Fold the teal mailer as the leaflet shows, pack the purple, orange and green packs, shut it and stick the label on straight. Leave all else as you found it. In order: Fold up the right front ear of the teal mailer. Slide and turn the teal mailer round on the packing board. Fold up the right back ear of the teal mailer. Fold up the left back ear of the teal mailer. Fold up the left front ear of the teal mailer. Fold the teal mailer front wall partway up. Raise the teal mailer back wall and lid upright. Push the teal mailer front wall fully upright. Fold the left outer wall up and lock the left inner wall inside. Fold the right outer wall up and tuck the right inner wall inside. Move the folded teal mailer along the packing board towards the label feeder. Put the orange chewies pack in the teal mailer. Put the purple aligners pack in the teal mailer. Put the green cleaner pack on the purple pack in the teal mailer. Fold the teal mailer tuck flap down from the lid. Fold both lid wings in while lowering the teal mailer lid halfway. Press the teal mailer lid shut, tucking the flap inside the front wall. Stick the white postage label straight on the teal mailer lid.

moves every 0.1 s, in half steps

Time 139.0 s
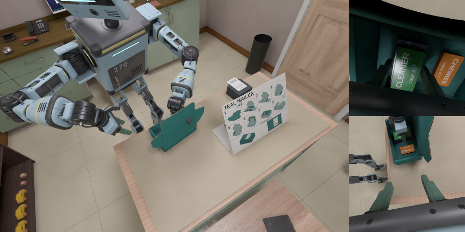C552 R431663359536589527560500420061e337618361 L487724396500600500420500441061e510652468

L499492502
L494454508
L491414513
R502500501 L496400518496506501500
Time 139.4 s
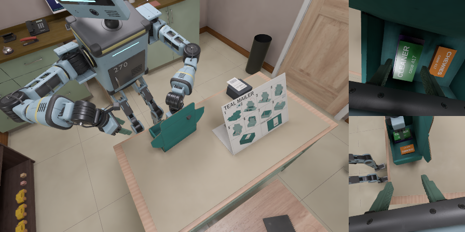C552 R431663359536589527560500420061e337618361 L486714398500600500419500441061e513647470

R503500503 L505410519492514502500e539452529
R507500504 L519440518486522502500e539466539
R509500504 L527468516482528503500e540484550
R509500504 L531482515481530505500
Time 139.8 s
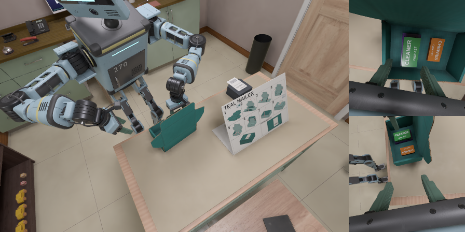C552 R433663360536589527560500420061e338617361 L489700402498599490411494454061e521640478

R507500504 L533482514480530503500
R509498504 L531482515480530503500
R509500504 L529482515480532503500
R509500504 L531482515480532503500
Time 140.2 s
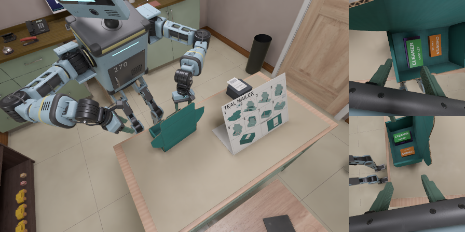C552 R435663361536589527560500420061e339617361 L496696405492597476403486478061e528640491

R509500504 L531482515481530505500
R507500504 L529482517481530505500
R507500504 L529482517480530503500
R510500506 L529482517480530503500
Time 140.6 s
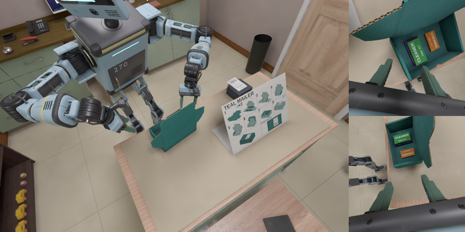C552 R436663362536589527560500420061e341617360 L502692409482592464402482504061e533641503

R509500504 L529482517480532503500
R509500504 L529480517480532503500
R509500504 L527480518480530503500
R508500506 L527480518480530503500
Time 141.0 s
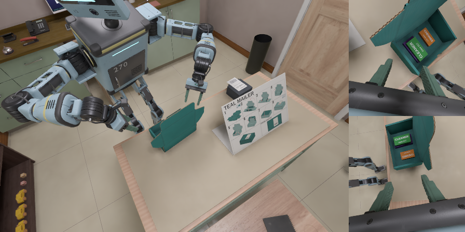C552 R439663363536589527560500420061e343617360 L509687413471585456406483529061e535643514

R508500506 L529480517480532503500
R507500504 L529482517480532503500
R509500504 L528482520480532503500
R509500504 L526480520481532505500
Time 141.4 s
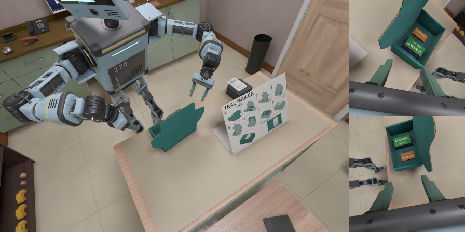C552 R440663364536589527560500420061e344617360 L515683417458577452416487553061e535645521

R509500504 L528480520480532503500e500502515
R509500504 L529480517480532503500
R513500503 L530480513480530503500
R532502489 L531484492482528503500
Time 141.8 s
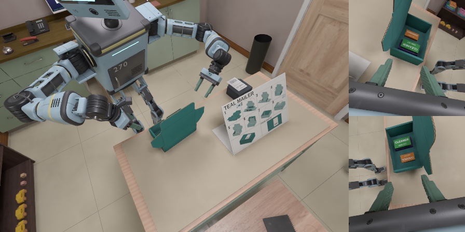C552 R443663365536589527560500420061e347616359 L521678421445568452431495572061e535646523

R556500475 L534486464484526502500
R575500462e577494494 L533492429490516503500
R581500454e586494498 L525498413
R552500470e554500500 L511500439
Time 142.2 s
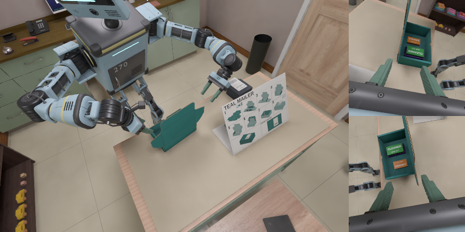C552 R458663357536589527560500420061e363616358 L528676408438564455441500581061e532646504

R516500492e519498501 L503500479
R498498501499502498500
hold
hold
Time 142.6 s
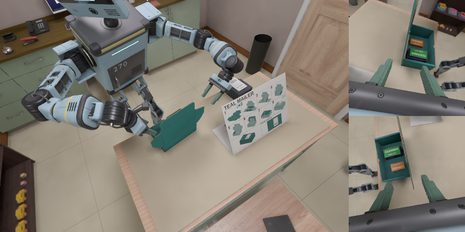C552 R459662356537589527559500419061e365615358 L528676405438564454441500580061e531646501

hold
R502498499 L502498499
L502498499
hold
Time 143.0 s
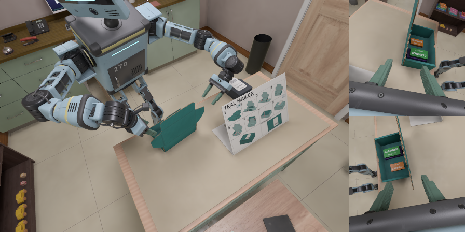C552 R460662356537589527559500419061e365615358 L529676405438564454440500580061e531646501

R502500499
hold
hold
R518508514500500500491 L484516488500500500490
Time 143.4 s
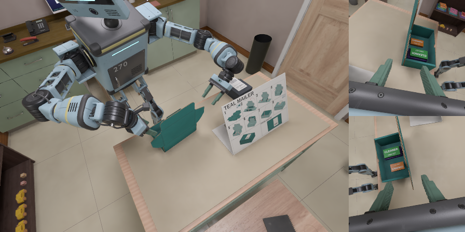C552 R460662356537589527559500419061e365615358 L529676405438564454440500580061e531645501

R538518525500500500478 L469532475500500500478
R545520530 L464538472
R542514528500500500483 L469534475500500500485
R541510529 L469532477
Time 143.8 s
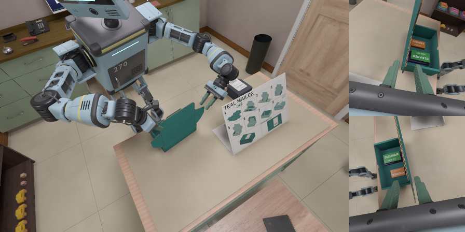C552 R469666361537589527559500419026e373617359 L522683399438564455441500580026e529650497

R536510528e534496505 L470528479
R523506517 L482518488e498504492
hold
R500498500
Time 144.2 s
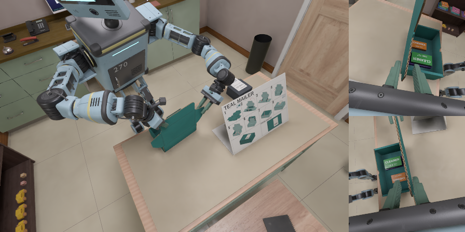C552 R474667365537589526559499420026e377616360 L518687396438564454441500580027e528651495

R498502501502500499474 L498502501500500500474
hold
hold
hold
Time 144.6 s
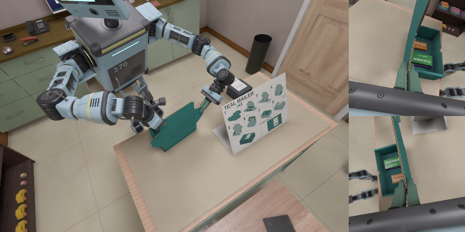C552 R474667365537589527559500420003e377616360 L518687396438564454441500580003e528651495

hold
hold
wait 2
R499500502 L499500502
hold
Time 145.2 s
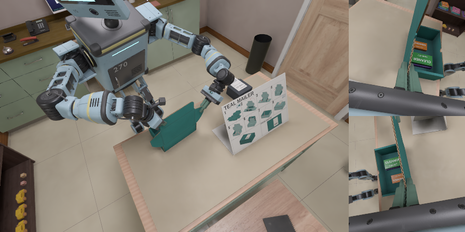C552 R474667366537589527559500419002e377616360 L518687397439564454440500580002e528651496

hold
hold
R495500505488500493500
R492502510473500482500
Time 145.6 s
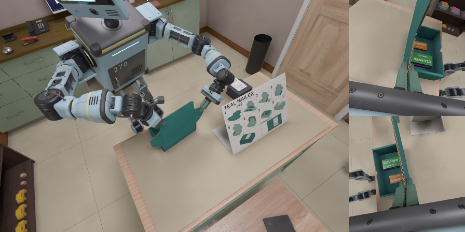C552 R473667366541589521559492420002e375616360 L518687397438564454441500581002e528651496

R489502513468500479500
R489502513470500481500
R491504513470500481500
R492506510468500479500
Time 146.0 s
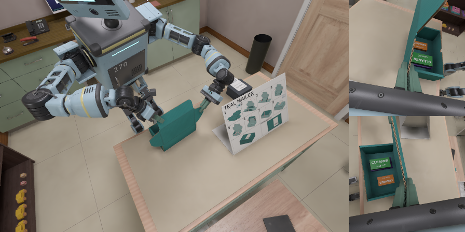C552 R471668369555583501555465424002e366614359 L517687397439564454441501581002e528651496

R492506510468500479500e471494499
R492506508470498479500e477502500
R493508506470498479500e477510498
R493508506470500479500e482526496
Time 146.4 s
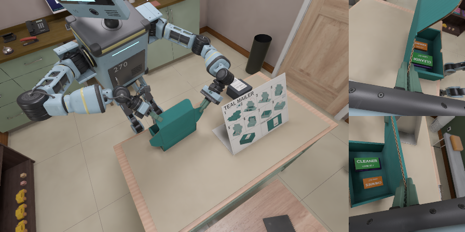C552 R469669372568571483547440435002e360614358 L517687397439564454441501581002e528651496

R493508504470500479500e484536496
R495508503470500479500
R494510502470500479500
R494510502470500479500
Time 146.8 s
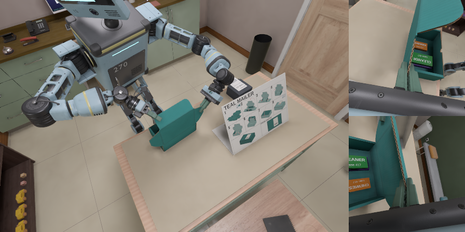C552 R468671373579553470536420452002e358623358 L517687397439564454441501581002e528651496

R496510499470500479500
R496510499472498478500
R496510499471496477500
R494510500471496477500
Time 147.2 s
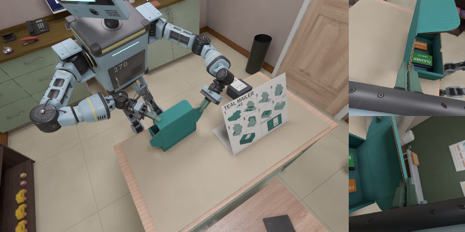C552 R468673374587532462522407471002e356635358 L517687397439564454441501581002e528651496

R496510499471494477500
R497510497471492477500e486542508
R495510497471492477500
R495510497471492477500
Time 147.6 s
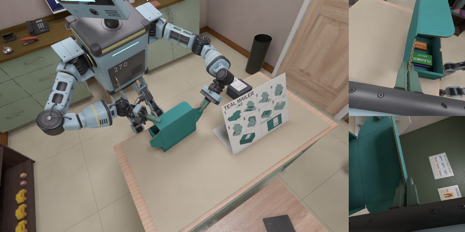C552 R467676375592509462506401492003e354644359 L517687396439565455441501581002e528651496

R495512497469490477500
R497510497469490477500
R497510497470492479500e498528509
R497510497468492479500e504524507
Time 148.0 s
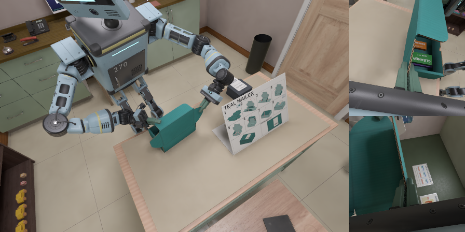C552 R468678375594487469491401514003e353652361 L517687396439565455441501581002e528651496

R497510497467492478500e508524506
R497512495468490479500
R498510494466490480500
R498510494466492480500
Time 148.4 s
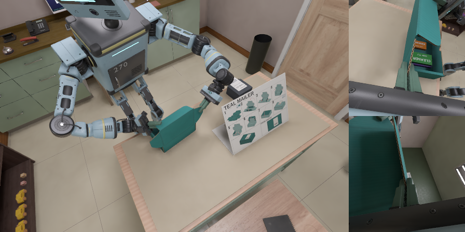C552 R468680374592467481475410535003e356657363 L517687396438564454441501581002e528651496

R498510494466494480500
R498510492466492480500
R500508492464492482500
R500508492464494482500e534506504
